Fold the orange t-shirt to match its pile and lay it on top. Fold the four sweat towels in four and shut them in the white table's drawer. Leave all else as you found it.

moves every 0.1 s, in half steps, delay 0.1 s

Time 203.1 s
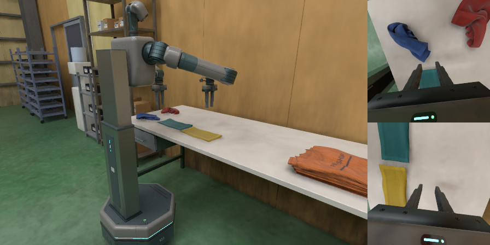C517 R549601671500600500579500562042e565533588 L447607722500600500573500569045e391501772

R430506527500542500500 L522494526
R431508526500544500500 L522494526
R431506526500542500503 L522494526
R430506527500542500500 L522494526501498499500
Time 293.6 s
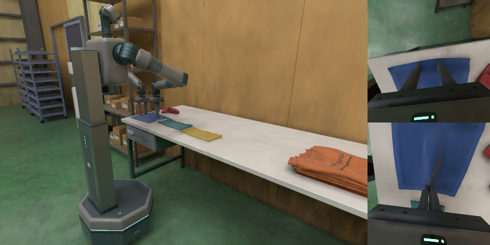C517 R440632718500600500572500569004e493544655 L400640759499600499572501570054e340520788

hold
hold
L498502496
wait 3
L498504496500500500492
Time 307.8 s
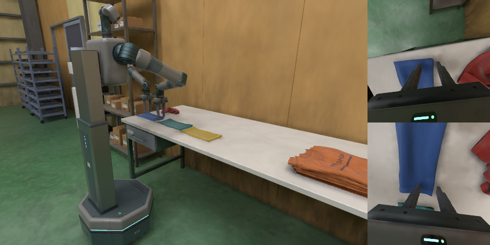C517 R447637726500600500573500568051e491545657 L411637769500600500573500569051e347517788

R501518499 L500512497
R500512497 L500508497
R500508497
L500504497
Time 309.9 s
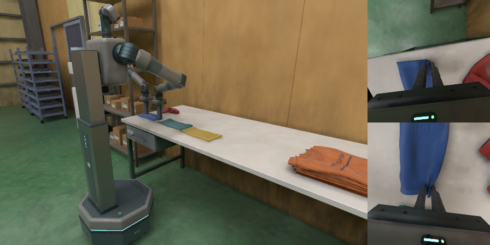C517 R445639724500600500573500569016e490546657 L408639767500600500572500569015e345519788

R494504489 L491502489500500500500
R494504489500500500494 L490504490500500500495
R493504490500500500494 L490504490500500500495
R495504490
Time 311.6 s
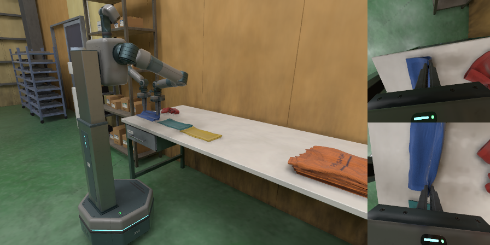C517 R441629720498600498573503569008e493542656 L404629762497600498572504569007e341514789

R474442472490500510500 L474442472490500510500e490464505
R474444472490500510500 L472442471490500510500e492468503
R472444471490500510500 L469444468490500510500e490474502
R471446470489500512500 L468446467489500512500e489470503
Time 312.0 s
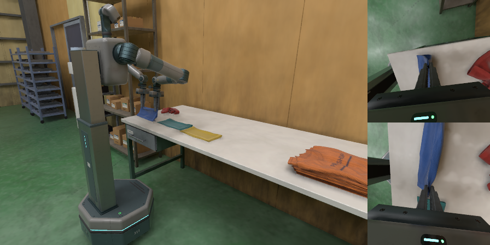C517 R436618716491599492573512568008e495538656 L399618757491599492572512568006e338506790

R468448467489500512500 L466448466489500512500e493472502
R466450466488500513500 L465450464489500514500e493478502
R465454461488500513500 L462454462489500514500e490482502
R461460460488500513500 L458460457488500513500e489488500
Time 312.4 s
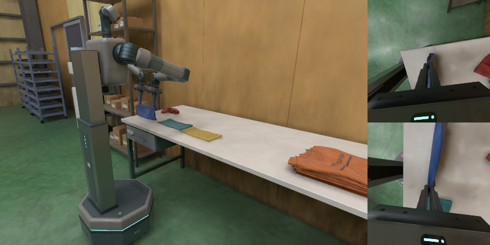C517 R431610711485598487572520567008e496536656 L394610753485598486571520567006e336503790

R456468456488500513500 L455468455488500513500
R455474455489500512500 L452472455489500512500
R453478453489500512500 L452478452489500512500
R453482453490500510500 L452482452490500510500
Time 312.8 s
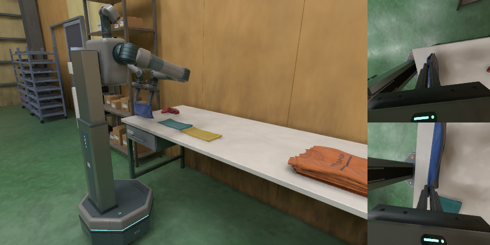C517 R424605705479596480570529565008e497536656 L386605746479596480569529566006e333501790

R453486453490500510500 L452486452490500510500
R458490457493500507500 L458490457492500509500
R465494464495500506500 L464492463493500507500
R478496477496500504500 L478496477
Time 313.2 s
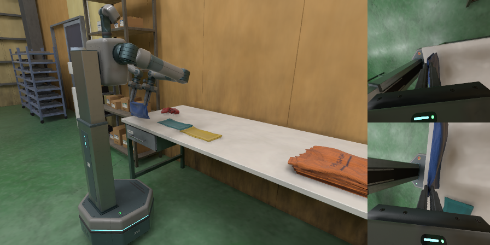C517 R417603697474593476568536564008e496538656 L379603738474593475568536564006e330501790

L488496486499500504500
L497498494
R500500497
hold
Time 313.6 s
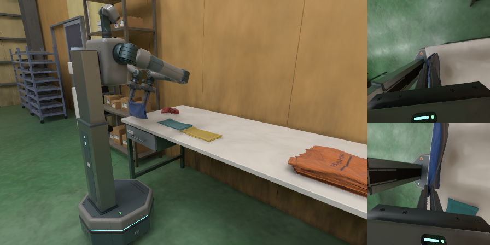C517 R415603696473593475568537563008e496539655 L377603736472593474567538564006e329502790

hold
hold
hold
hold
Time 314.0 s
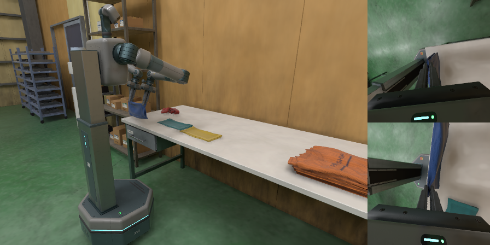C517 R415603696473593475568537563008e496539655 L377603736472592474567538564006e330502790

hold
hold
hold
hold
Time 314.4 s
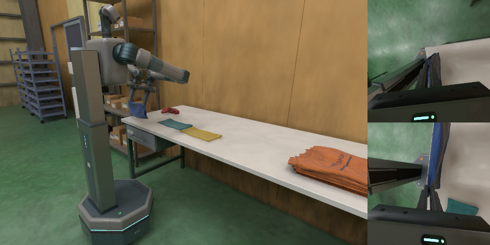C517 R415603696473593475568537563008e496539655 L377603736472592474567538564006e330502790

hold
hold
hold
hold
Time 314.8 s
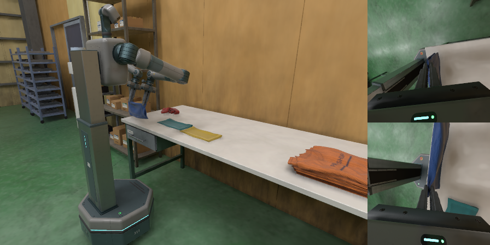C517 R415603696473593475568537563008e496539655 L377603736472592474567538564006e330502790

hold
hold
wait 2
R500510497 L500510497e508504500
R501524499499500501500 L500524500499500501500e514510500
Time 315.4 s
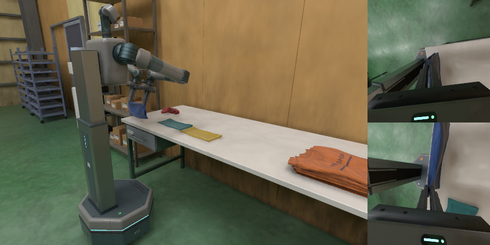C517 R415603696473593475568537563008e496539655 L377603736472592474567538564006e330502790

R504538501 L503540503e516518501
R506546505497500503500 L506546505e520524499
R510548510497500503500 L512548508497500500500
R515546514496498504500 L516544512496500502500
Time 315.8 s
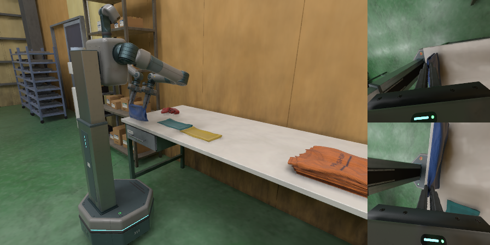C517 R416611697471592473567539563008e494543654 L378610738471592473567539563006e333505790

R523538519 L522540518496500504500
R529530525496500504500 L528530523496500504500
R535520527 L533522529
R536516531496500504500 L538514530497500503500
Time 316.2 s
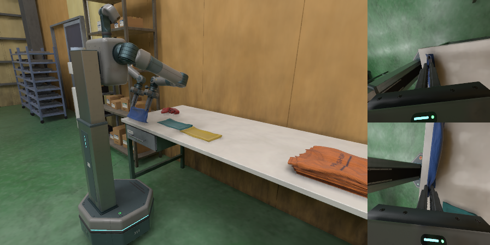C517 R419616700470591471566542562008e493545654 L381616741470591471566542562006e336509790

R538512533497500503500 L538512533497500503500
R538512533497500503500 L536512531496500504500
R536514531497500503500 L536514531e544512494
R535518530499500504500 L536518531497500503500e544510494
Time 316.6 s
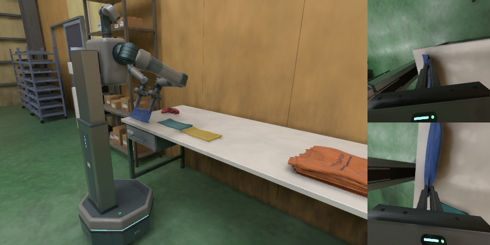C517 R426619706468589469565545561008e492545656 L387619747468589469565545561006e341511789

R533522529497500506500 L535522530497500503500e545516493
R533526529 L533524529499500504500
R532528530497500503500 L533526529499500504500
R532528530497500503500 L532528527497500503500
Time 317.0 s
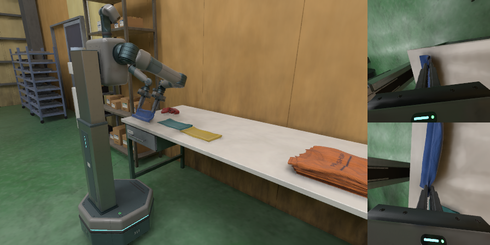C517 R432623712465588467564548561008e490546658 L394623752466588467564547561006e348513789

R532528527497500503500 L531530529497500503500
R532530527497500503500 L532530527497500503500
R530530526497500503500 L532530527497500503500
R530530526 L532528527497500503500
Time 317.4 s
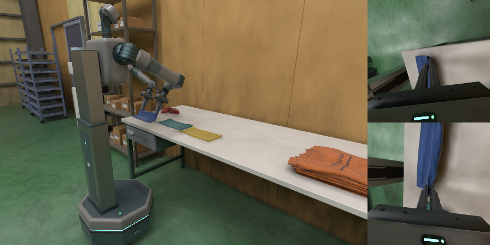C517 R438629718463586465562551559008e485547662 L400629758464587465563550559006e356519786

R532530527499500501500 L530528526497500503500
R530530526499500501500 L530528526
R528526523497500503500 L526526522500502503500
R522520518 L522522518500500503500
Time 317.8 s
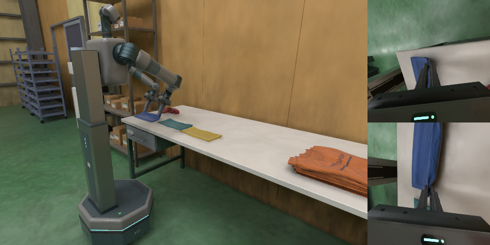C517 R442634722462585464562552559008e481548666 L404634763463585464562552559006e361523784

R513512510 L513512510
L506504503500500500500
R501500499
hold
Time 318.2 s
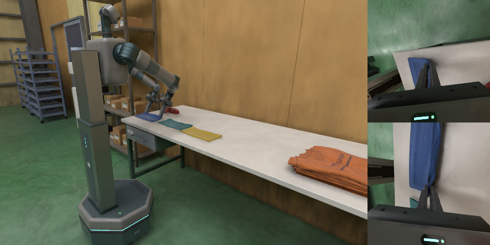C517 R445636724461585463561553558008e477549669 L407636765462585464562553558006e365527782

hold
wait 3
L500498500
hold
L500498500499500501500
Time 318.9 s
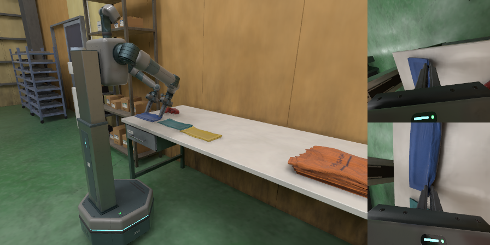C517 R445636724462585464561553559008e477549669 L407636765462585464562552558006e365527782

Le514500494
hold
hold
hold
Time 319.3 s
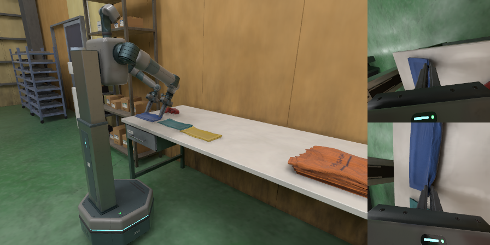C517 R445636724461585464561553559008e476548669 L407636765462585463562553558006e366526782

hold
R498498496500500500516 L500498497500500500518
hold
hold
hold
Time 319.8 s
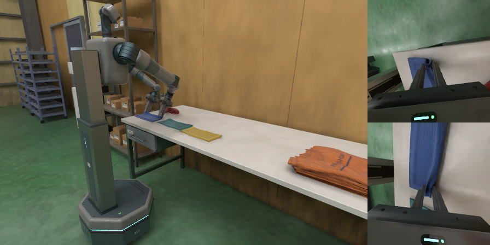C517 R445636724462585464561553558024e476549669 L407636765462585463562553558024e366526782

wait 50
L498496496
hold
hold
hold
R510484507504500496500 L507486504504500496500
R520470516507500493500 L517472514508500491500
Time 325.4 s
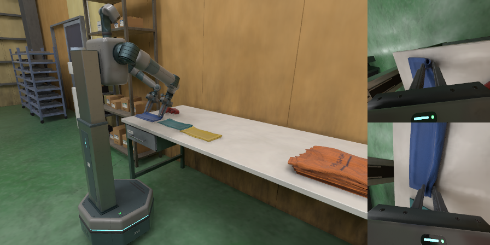C517 R445636724462585464561553558024e476549669 L407636765462585463562553558024e366526782

R530454523512500487500 L528456523512500487500
R535446522515500484503 L535448527517500485503
R541440514518500481500 L542442528519500482500
R545440507519500480504 L545440526519500480504
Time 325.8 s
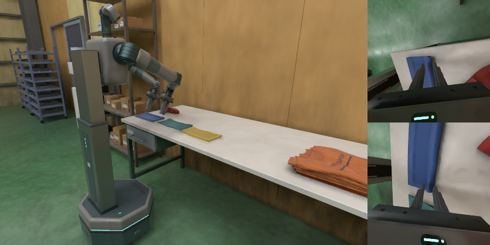C517 R451628729470591471566542563027e483542667 L412628770469591471566542562027e363518784

R554442496519502480500 L546440521519500480500
R555444486518502481505 L544442517518500481505e495452509
R557446477518500481500 L543446513518500481500e496454507
R557450471516500483505 L543450510518500481505e497458506
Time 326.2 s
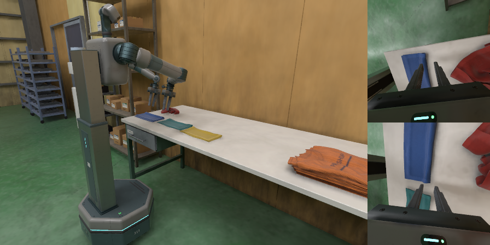C517 R459619728480596480570529565036e492536662 L419620773479596480570529566036e361512786

R556454464516500483500 L541454506518500481500
R551458460515500484503 L540456504516500483503
R545464460514500485500 L534462502514500485500
R536472465511500488500 L528470499511500488500
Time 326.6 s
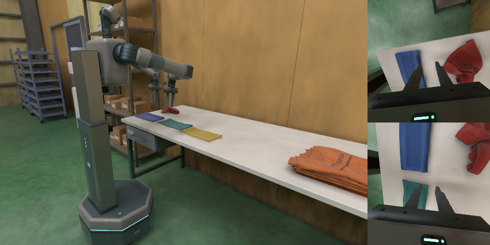C517 R468612723490599490572514568044e502530652 L426612775490599490572514568044e359504787

R522484477 L516482498507500493500
R510492487503500497500
L501496499
hold
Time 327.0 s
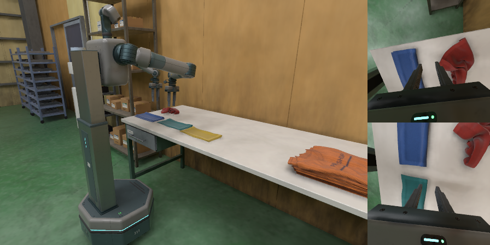C517 R472609719494600494573509568044e507527646 L429609775494600494572509568044e359502788

hold
hold
R501496493501500501500 L496498502503490500500
R504494490504500501500 L492500506503480500500
R505492486506500503500 L489502512504468501500
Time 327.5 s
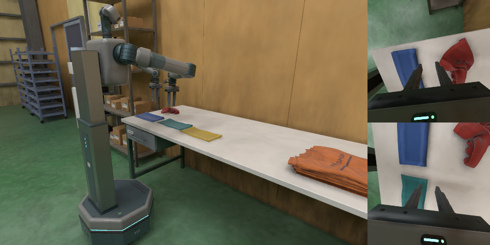C517 R472609719494600494573509568044e507527645 L429609775494600494572508569044e358502788

R508492483507500504500 L488502513504462501500
R507492481507500504500 L488502516504458501500e497498500
R508492480509502505500 L488502516503458500500
R507490481509502505500 L486502517503458500500
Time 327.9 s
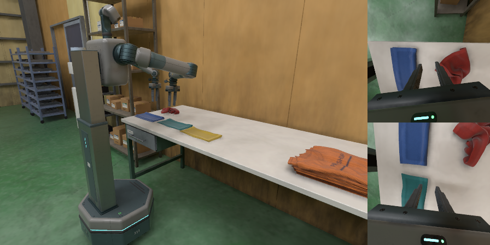C517 R473608717492600498572507569044e510526639 L427610778494600495553507584044e356501788

R508494480507500504500 L485504516504458501500
R507492481507500504500 L486502517504456501500
R508490483507500504500 L486500517504456501500
R507490481507500504500 L486502517503456500500
